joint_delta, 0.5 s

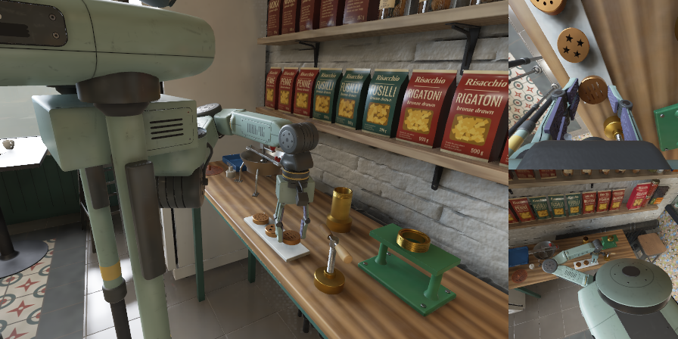R joints -51 99 76 145 74 91 31, 479 -107 56, 0 0 -100, 81 -59 0, 49. Torso joints 607. Base. Camera -16 -515 451, 63 70 -34, 75 -66 2

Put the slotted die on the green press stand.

R583582383371365558501489 B500500500
